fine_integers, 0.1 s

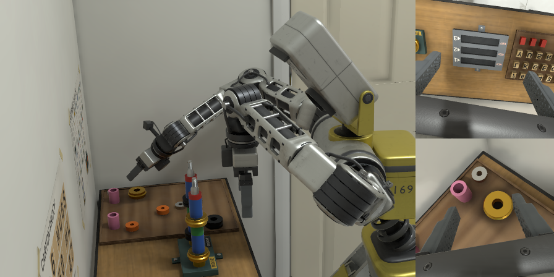R 596 -388 105, 60 -38 -71, -53 -85 0, 70. L 305 245 322, 0 0 -100, 0 100 0, 110. Base. Camera 363 1465 945, 1 -93 -37, -100 1 -5
59615,-38806,10484,26156,-7540,10794,7018,30502,24466,32207,-2,31413,-9,11000,0,0,0

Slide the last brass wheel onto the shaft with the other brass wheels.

60900,-41126,8757,25727,-8091,10802,7018,30510,24466,32200,-1,31419,-4,11000,0,2,4
